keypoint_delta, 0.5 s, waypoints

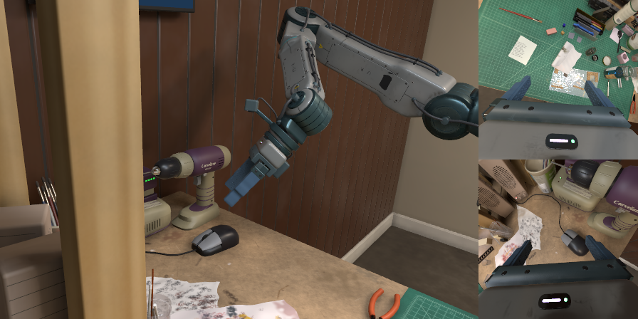R 3 322 733, -65 75 -13, -1 16 99, 110. L 735 226 219, -39 85 -34, -87 -22 44, 110. Camera 463, 2 33 94, 100 -5 0

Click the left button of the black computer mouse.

done
